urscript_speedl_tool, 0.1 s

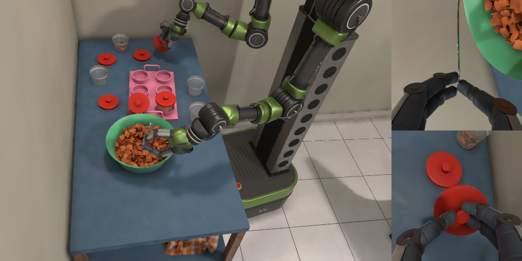R -48 976 1413, -47 83 29, -18 -41 89, 9, tips 0 -8 144, 12 15 145, -12 21 146. L -66 881 704, -98 19 -6, 20 90 -38, 0, tips 0 9 144, 12 -5 146, -12 -6 146. Base. Camera 1839, 8 75 66, 99 -11 0

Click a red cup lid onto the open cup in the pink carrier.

speedl(in_tool([0.048, 0.030, 0.020, -0.21, 0.45, -1.11]), a=5) # right
rq_move(255) # right
set_thumb([0.000, 0.000, 0.000]) # right
set_index([0.000, 0.000, 0.000]) # right
set_middle([0.000, 0.000, 0.000]) # right
speedl(in_tool([0.000, 0.000, 0.000, 0.00, 0.00, 0.00]), a=5) # left
rq_move(255) # left
set_thumb([0.000, 0.000, 0.000]) # left
set_index([0.000, 0.000, 0.000]) # left
set_middle([0.000, 0.000, 0.000]) # left
set_base([0.000, 0.000, 0.00])
